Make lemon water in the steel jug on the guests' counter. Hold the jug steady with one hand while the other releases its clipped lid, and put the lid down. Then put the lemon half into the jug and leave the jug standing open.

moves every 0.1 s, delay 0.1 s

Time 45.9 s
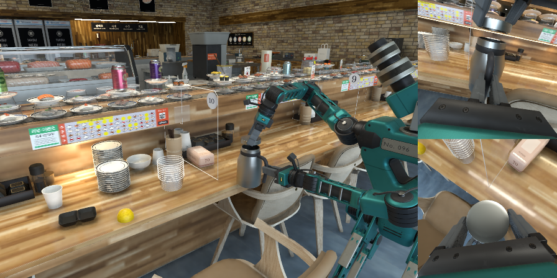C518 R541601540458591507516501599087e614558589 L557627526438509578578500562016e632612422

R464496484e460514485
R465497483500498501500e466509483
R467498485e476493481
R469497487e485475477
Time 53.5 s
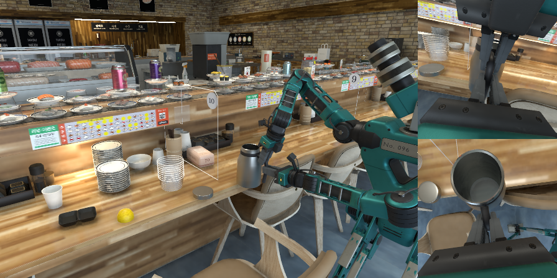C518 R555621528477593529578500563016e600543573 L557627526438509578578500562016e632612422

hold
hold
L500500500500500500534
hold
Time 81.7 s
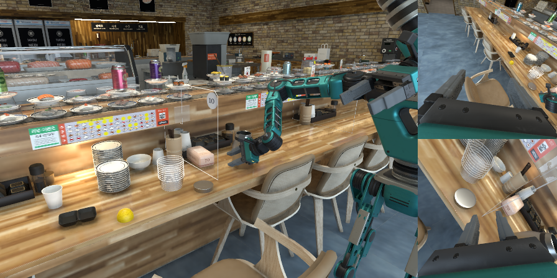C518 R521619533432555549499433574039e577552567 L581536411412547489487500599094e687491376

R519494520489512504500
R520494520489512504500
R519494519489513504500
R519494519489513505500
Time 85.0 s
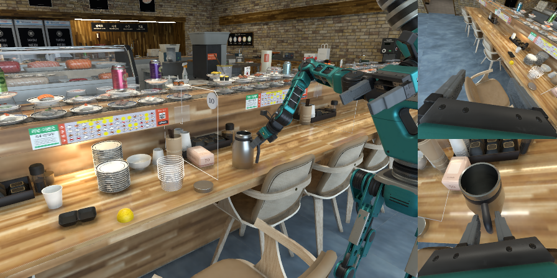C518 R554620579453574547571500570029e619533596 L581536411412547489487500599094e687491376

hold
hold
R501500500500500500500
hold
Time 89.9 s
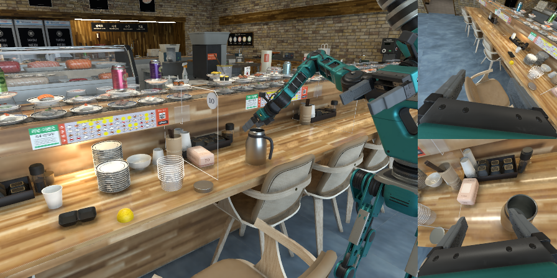C518 R546599582448569550572505569094e624524596 L581536411412547489487500599094e687490376

R453518513501500505500
R458524518501500505500
R460526521501501505500
R461527523501501505500
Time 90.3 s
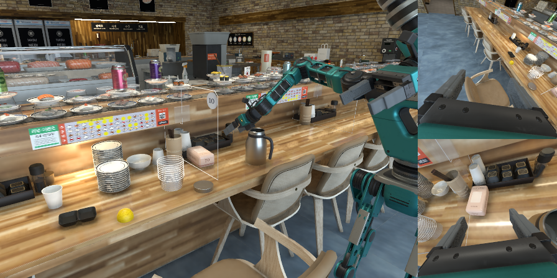C518 R525606587443564551572509568094e609531593 L581536411412547489487500599094e687490376

R463527522501500504500
R466525521501500504500
R469523519501500504500
R472521518501500503500
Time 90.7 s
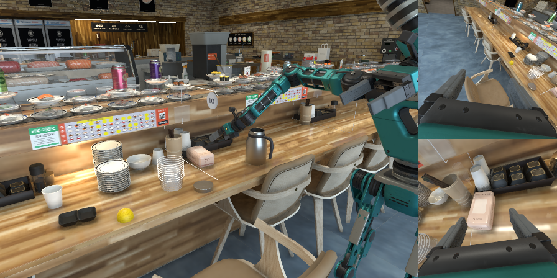C518 R509617596440560553573513568094e596539587 L581536411412547489487500599094e687490376

R472520518500500503500
R472521519501500504500
R475519517501500503500
R480516513501500502500
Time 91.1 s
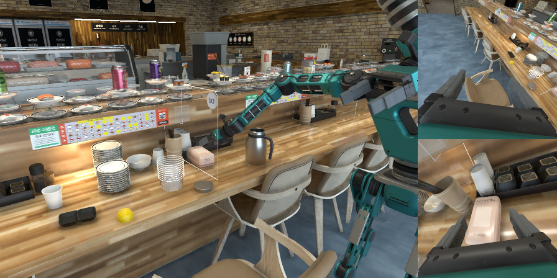C518 R496627604437556554572517567094e586548579 L581536411412547489487500599094e687490376

R488509509
R496504505500500501500
hold
hold
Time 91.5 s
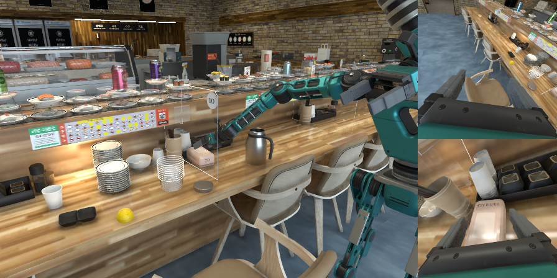C518 R490631608436555554572518567094e582555573 L581536411412547489487500599094e687490376

R499500500
R496502502
R493505503
R493507504
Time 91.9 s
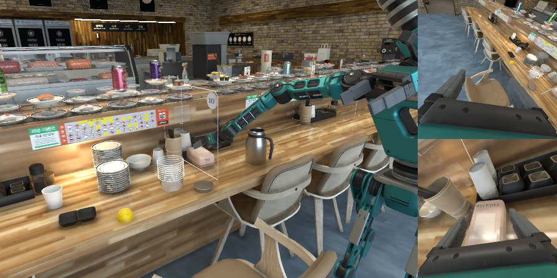C518 R489632609436555554572518567094e581556572 L581536411412547489487500599094e687490376

R494507503
R496507502
R498506500
R499504499
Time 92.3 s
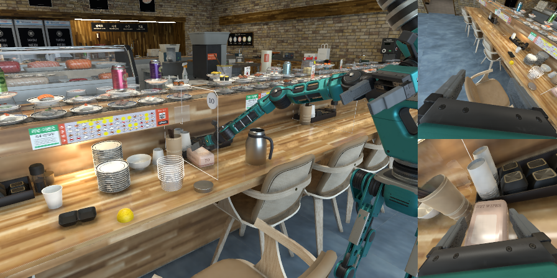C518 R486635610436555554572518567094e579561568 L581536411412547489487500599094e687490376

hold
hold
hold
R500501500
R500502500
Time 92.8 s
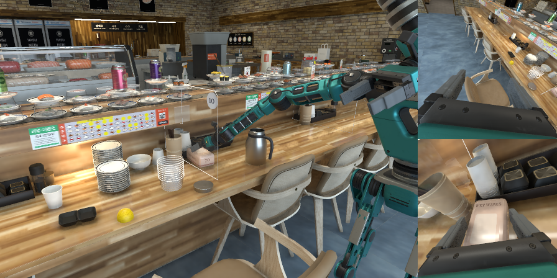C518 R486636610436555554572518567094e579562567 L581536411412547489487500599094e687490376

R500504500
R500504500
R500504500
R500503500
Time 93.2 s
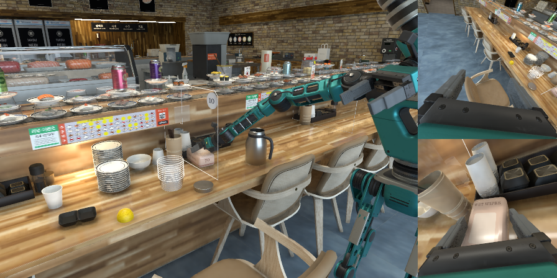C518 R486637610436554554572518567094e578563566 L581536411412547489487500599094e687490376

R501503500
R503502500
R504502500
R504502502
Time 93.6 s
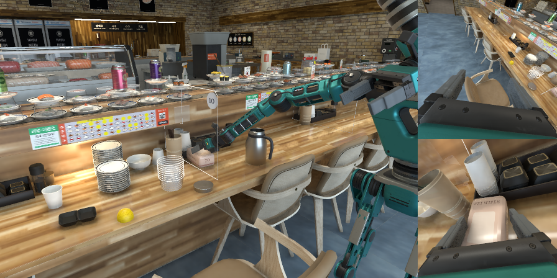C518 R487638610436554554572519567094e579563566 L581536411412547489487500599094e687490376

R504503501
R505503501
R505502501
hold
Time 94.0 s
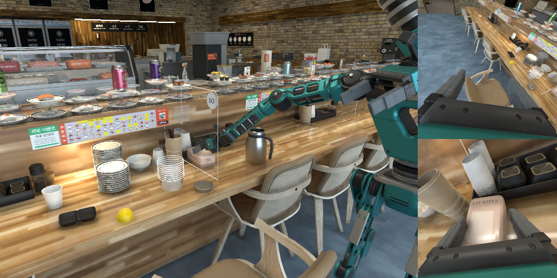C518 R488638610436554554572519567094e579563567 L581536411412547489487500599094e687490376

hold
hold
R504502501501500498500
R508502502
R509501502
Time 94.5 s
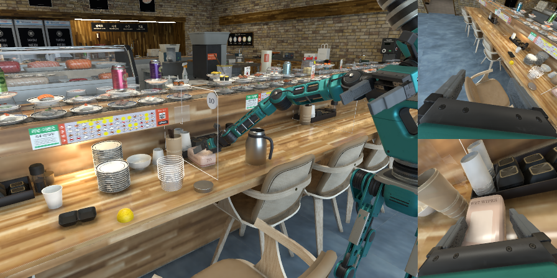C518 R489639610436555554572518567094e580562568 L581536411412547489487500599094e687490376

R509501501501499499500
R509502501
R509502502
R509501502
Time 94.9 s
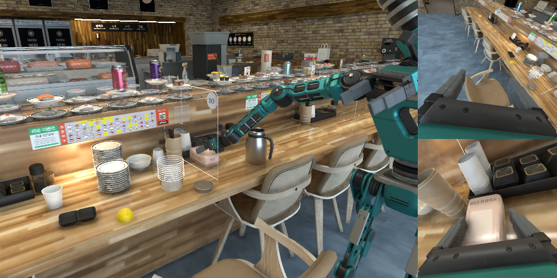C518 R493638611436554554572518567094e582559571 L581536411412547489487500599094e687490376

R509502502
R509502502
R509500501
R507494498
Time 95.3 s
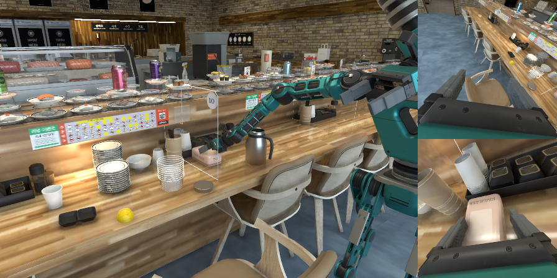C518 R497638611436554554572518567094e583557574 L581536411412547489487500599094e687490376

R505488494501501499500
R506488488504502500500
R509490483508503501500
R512494478511505503500
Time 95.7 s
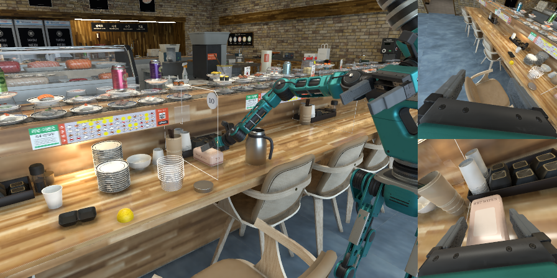C518 R500634607437552558573514567094e585553577 L581536411412547489487500599094e687490376

R515496475514506504500
R516498473515506503500
R516499473514506503500
R515502475513506503500
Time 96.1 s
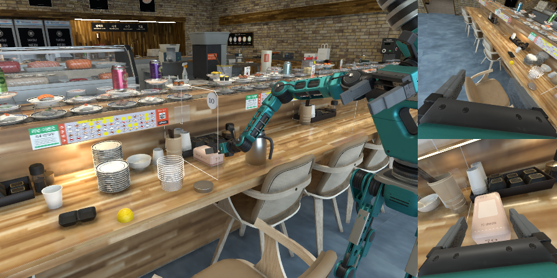C518 R506632596441536572578505562094e583555574 L581536411412547489487500599094e687490376

R513507478511505503500
R509514484507504502500
R506519491504502501500
R504519495
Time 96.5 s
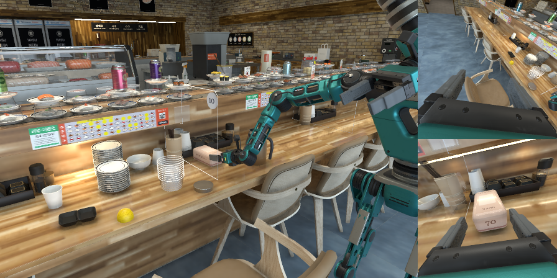C518 R511636587445523580582499557094e580564567 L581536411412547489487500599094e687490376

R503517497
R502510499
R500503500
hold
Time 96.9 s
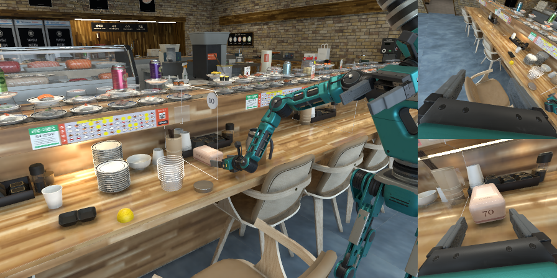C518 R512642586445522580582499557094e579569563 L581536411412547489487500599094e687490376

hold
R499503503500498500500
R498505507499495501500
R497505509499495501500
R496503508500497500500
